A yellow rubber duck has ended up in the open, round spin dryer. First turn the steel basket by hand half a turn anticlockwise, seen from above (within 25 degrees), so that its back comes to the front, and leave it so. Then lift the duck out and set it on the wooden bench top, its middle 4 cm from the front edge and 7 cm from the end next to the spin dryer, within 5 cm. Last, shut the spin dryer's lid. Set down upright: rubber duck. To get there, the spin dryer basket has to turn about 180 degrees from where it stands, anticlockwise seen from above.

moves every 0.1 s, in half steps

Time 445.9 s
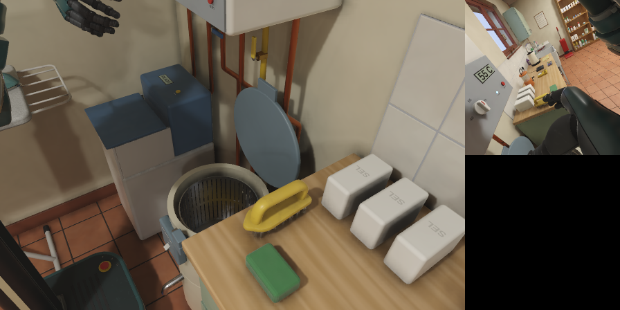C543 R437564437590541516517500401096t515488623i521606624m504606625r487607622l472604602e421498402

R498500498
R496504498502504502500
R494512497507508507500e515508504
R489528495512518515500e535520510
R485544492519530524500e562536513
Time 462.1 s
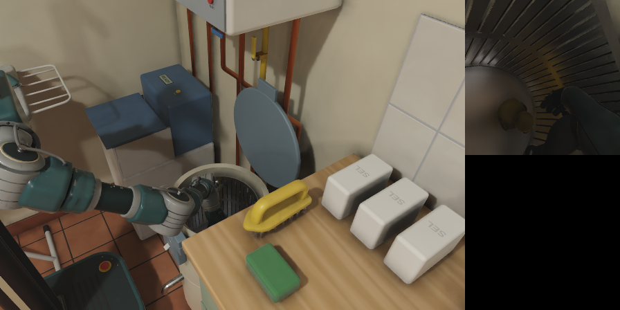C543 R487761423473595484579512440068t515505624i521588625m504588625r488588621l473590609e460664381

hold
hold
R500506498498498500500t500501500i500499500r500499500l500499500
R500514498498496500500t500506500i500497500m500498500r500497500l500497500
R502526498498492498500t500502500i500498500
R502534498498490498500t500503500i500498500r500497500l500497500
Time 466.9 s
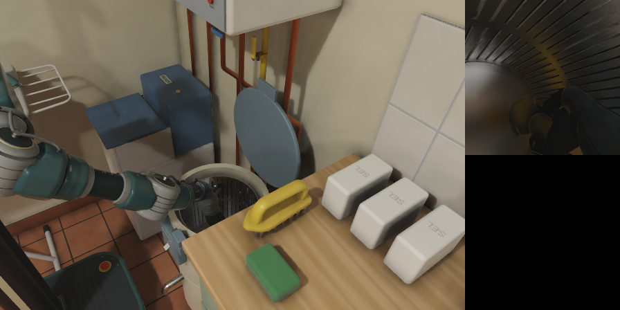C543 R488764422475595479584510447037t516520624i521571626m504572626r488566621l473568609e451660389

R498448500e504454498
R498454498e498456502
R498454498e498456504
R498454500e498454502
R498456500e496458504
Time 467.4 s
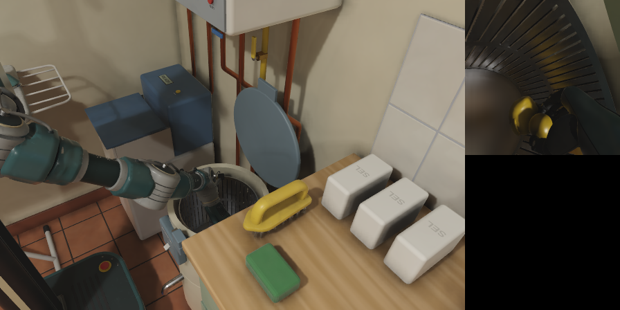C543 R488752422475595479584510447037t516520624i521571626m504572626r488566621l473568609e452649388

R498454500e498458502
R498456500e496458504
R498456500e498456504
R498456500e498458504
R498454500e498458502
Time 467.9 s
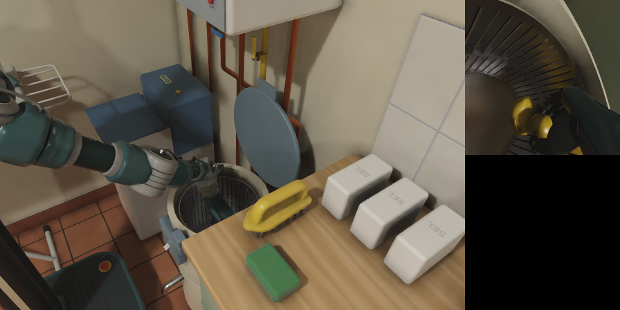C543 R488741422475595479584510447037t516520624i521571626m504572626r488566621l473568609e452638389

R498456498e496458504
R498454498e498456502
R498454500e498456502
R498456500e496458504
R498458500e493458507
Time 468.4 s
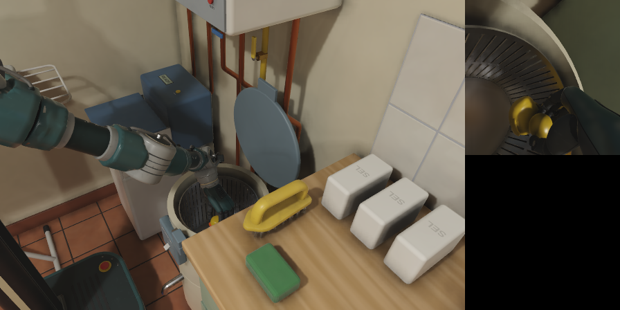C543 R488730422475595479584510447037t516520624i521571626m504572626r488566621l473568609e452627389

R498464500t499512498i500493498m501495499e486460516
R498474500e486470516
hold
Rt500510498i500494499
Ri500495499
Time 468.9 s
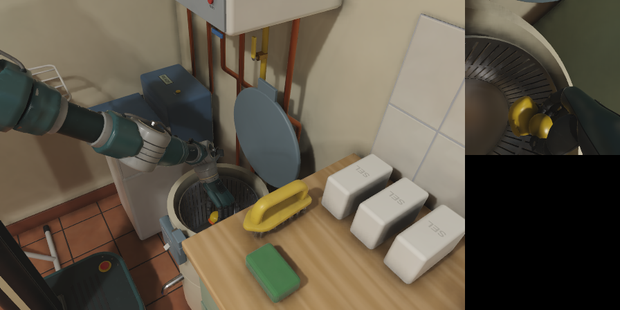C543 R488725422475594479584510447037t514520624i521571625m504572626r488566621l473568609e449621391

hold
hold
R498482500
R498466502
R501440506
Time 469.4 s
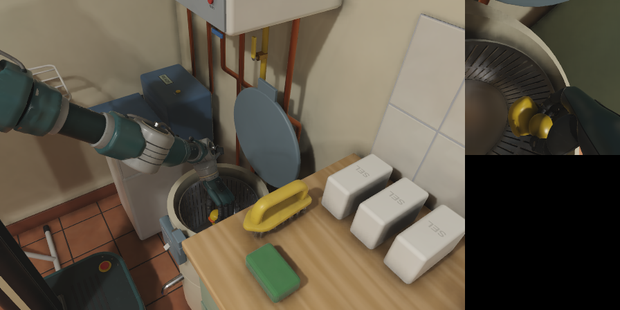C543 R488722422476595479584510447037t514520624i521571625m504572626r488566621l473568609e453619388

R499418510
R499394510t501511499i499494499
R496380504500498500500t502512498e559444451
R491374491t502514497i500493498e558438443
R487374475498496500500t501515497i500492498m500494498e551440436
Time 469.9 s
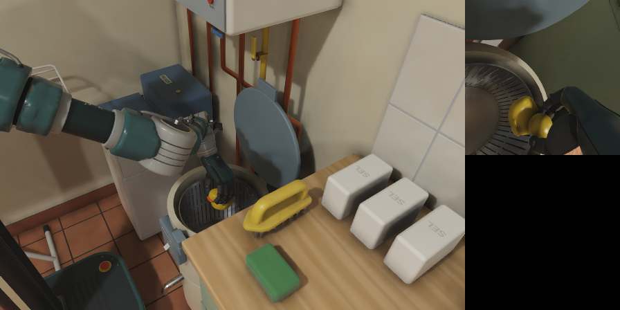C543 R488696423477595479585509448036t516520624i521571625m504572626r488566621l473568609e467607375

R479378458498494502500e544444425
R476378446500494502500t500514497e538442420
R473380440500494502500e531442416
R473380439498492500500e526436423
R473380439498492500500e527414433
